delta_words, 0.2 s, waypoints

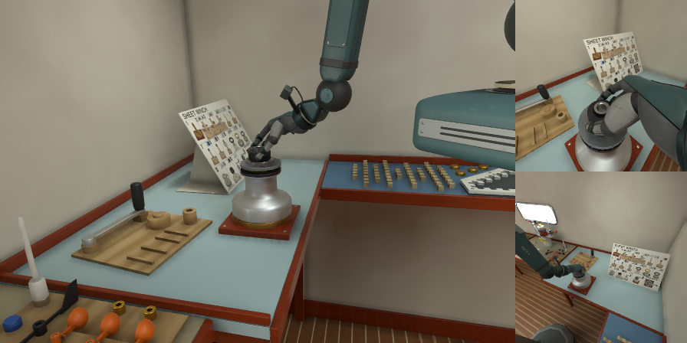R -9 217 845, -65 74 -15, -22 1 98, 28, tips 17 18 124, 20 78 126, 6 45 62. Base. Camera 408, -1 30 95, 100 4 0

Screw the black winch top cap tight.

R right 9 away 5 cw 1 open 4t498495500i499503500m500499501 B500500500
